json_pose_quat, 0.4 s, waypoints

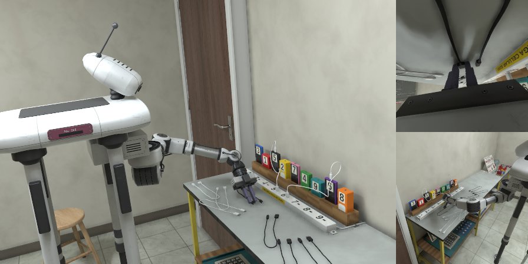R 727 80 17, 4 -67 -74, 100 5 1, 16. Base. Camera -58 -1470 822, 32 91 -26, 93 -36 -10
{"arm": {"position": [0.727, 0.080, 0.017], "rotation": [0.262, 0.645, 0.675, -0.243], "gripper": 0.016}, "base": [0.000, 0.000, 0.000]}

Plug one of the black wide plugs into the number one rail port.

{"arm": {"position": [0.734, 0.098, 0.082], "rotation": [0.225, 0.685, 0.656, -0.223], "gripper": 0.000}}
